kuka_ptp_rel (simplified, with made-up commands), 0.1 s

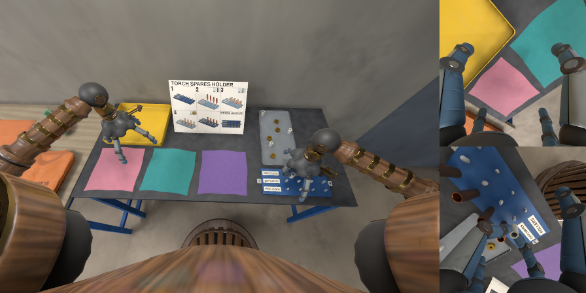R joints 87 67 -115 137 57 -91 -43, 409 -330 108, 0 0 -100, -13 99 0, 12, tips 0 -15 178, 116 0 177, 0 16 178, -116 0 177. L joints 84 67 -95 119 67 -97 125, 528 441 168, 0 0 -100, 0 -100 0, 195, tips 0 110 179, 110 0 179, 0 -110 179, -110 0 179. Torso joints 469. Base. Camera 102 3 848, 51 2 -86, 3 -100 0

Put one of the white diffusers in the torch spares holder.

R: PTP_REL {A1 0.14, A2 -0.21, A3 -0.76, A4 -0.53, A5 -0.68, A6 0.57, A7 -0.27}
R: GRIP(0.0)
